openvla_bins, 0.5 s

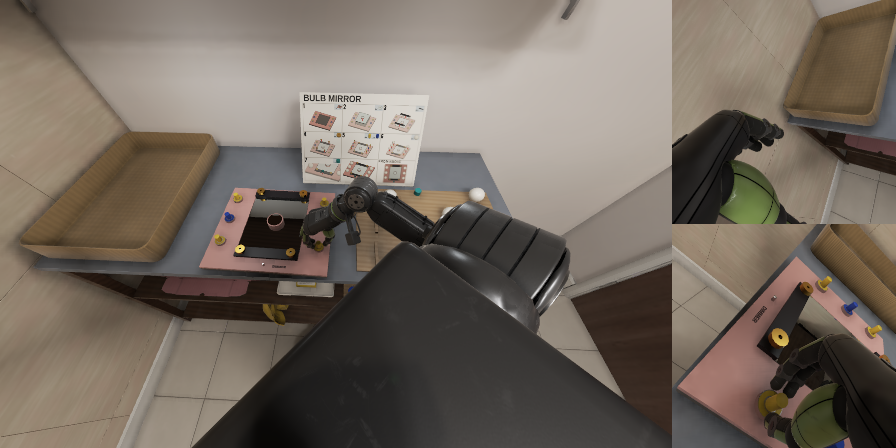R -50 55 656, -1 57 82, -100 -1 0, 22, tips 15 29 124, 24 65 125, 6 66 125, -10 41 62, -22 40 55. L -488 63 162, 0 57 82, 70 59 -41, 96, tips 15 12 123, 21 -106 124, 4 -106 125, -13 -107 122, -28 -104 102. Base. Head -44 55. Camera 619, 0 -57 -82

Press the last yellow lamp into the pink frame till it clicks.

121 118 116 128 128 128 57 128 128 128 127 128 128 128 128 128 128 128 130 128 128 130 128 128 128 128 128 128 255 128 128 128 128 128 128 128 128 128 128 128 128 128 128 128 128 128 128 128 128
